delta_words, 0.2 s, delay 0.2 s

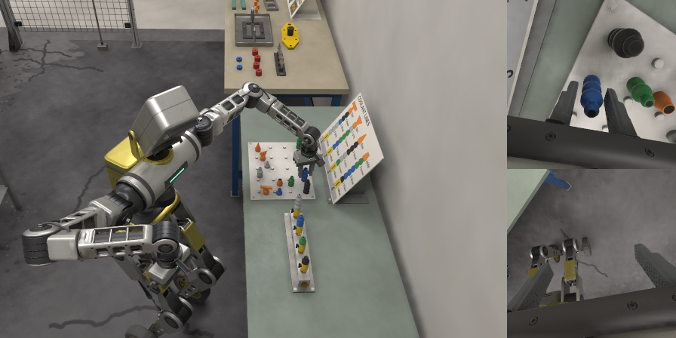R -177 1099 677, 0 100 0, -50 0 -86, 110. L 267 1384 1404, 0 100 0, -96 0 -29, 36. Base. Camera 2193, 2 70 72, 100 -3 0

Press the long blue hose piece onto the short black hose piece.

R right 0 L down 5 tipaway 0 B500500500
